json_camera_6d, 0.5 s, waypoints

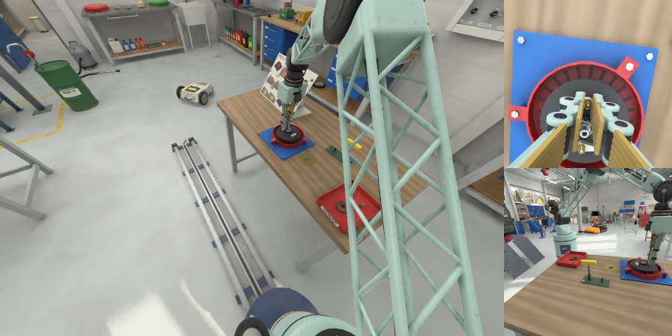R 197 -256 986, 0 62 78, 86 -40 31, 10. Base. Camera 697, 0 -62 -78
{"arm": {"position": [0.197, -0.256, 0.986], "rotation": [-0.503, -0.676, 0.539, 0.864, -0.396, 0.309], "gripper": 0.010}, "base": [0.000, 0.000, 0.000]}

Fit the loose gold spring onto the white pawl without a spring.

{"arm": {"position": [0.197, -0.254, 0.989], "rotation": [-0.503, -0.676, 0.538, 0.864, -0.397, 0.309], "gripper": 0.021}, "base": [0.000, 0.000, 0.000]}
